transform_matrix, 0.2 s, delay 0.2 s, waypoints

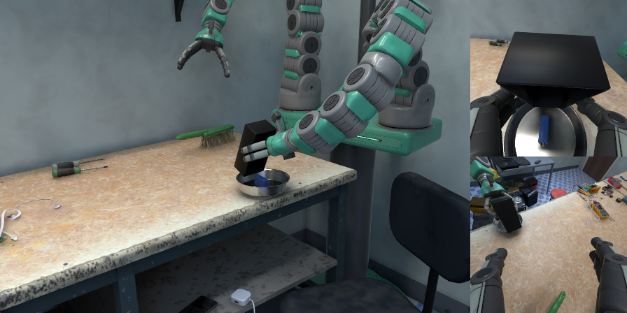R 527 -225 316, 61 39 -69, 70 -67 24, 126, tips 0 -75 146, 12 74 147, -12 74 147. L 582 53 114, -11 -91 -40, -99 12 1, 69, tips 0 45 145, 12 -41 147, -12 -41 147. Camera 1460 868 491, -66 -68 -31, -71 70 -3
right matrix: 0.372 0.701 0.609 0.527 0.627 -0.673 0.392 -0.225 0.684 0.236 -0.690 0.316; gripper: 0.126; thumb: 0.000 -0.075 0.146; index: 0.012 0.074 0.147; middle: -0.012 0.074 0.147
left matrix: -0.042 -0.993 -0.113 0.582 -0.399 0.120 -0.909 0.053 0.916 0.007 -0.401 0.114; gripper: 0.069; thumb: 0.000 0.045 0.145; index: 0.012 -0.041 0.147; middle: -0.012 -0.041 0.147

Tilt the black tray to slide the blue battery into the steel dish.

right matrix: 0.372 0.700 0.609 0.527 0.627 -0.674 0.392 -0.225 0.685 0.236 -0.689 0.316
left matrix: -0.046 -0.993 -0.110 0.580 -0.434 0.120 -0.893 0.042 0.900 0.007 -0.436 0.123; gripper: 0.055; thumb: 0.000 0.027 0.143; index: 0.012 -0.025 0.145; middle: -0.012 -0.025 0.145
